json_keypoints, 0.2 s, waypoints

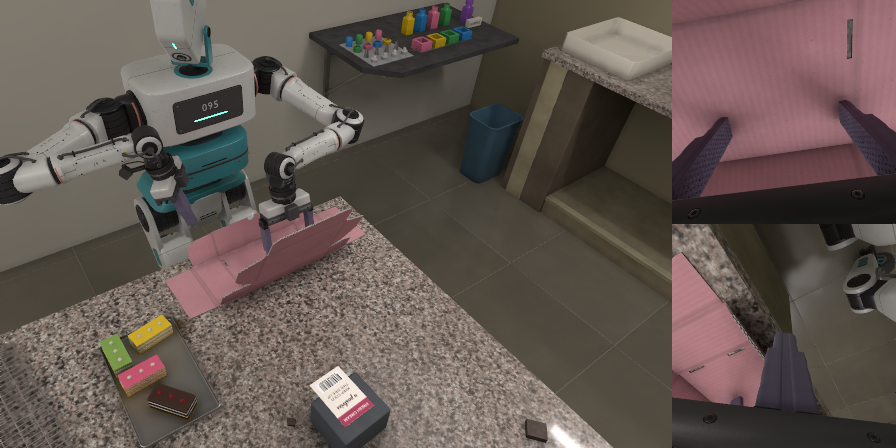R 306 -165 99, 11 24 -96, -80 60 6, 0. L 485 33 17, 22 -1 -98, 4 100 0, 116. Base. Camera 1323 -550 1044, -56 49 -67, 62 78 6
{"right": {"points": [292.8, -193.6, 215.1, 314.2, -170.9, 98.8, 298.2, -158.9, 100.0]}, "left": {"points": [459.2, 34.3, 134.1, 488.2, 100.9, 17.0, 482.4, -34.7, 17.0]}, "base": [0.0, 0.0, 0.000]}

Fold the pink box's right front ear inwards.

{"right": {"points": [295.2, -193.0, 213.5, 316.3, -170.3, 97.2, 300.3, -158.4, 98.3]}, "left": {"points": [459.0, 36.1, 123.4, 487.2, 102.4, 5.7, 480.2, -33.7, 6.3]}}
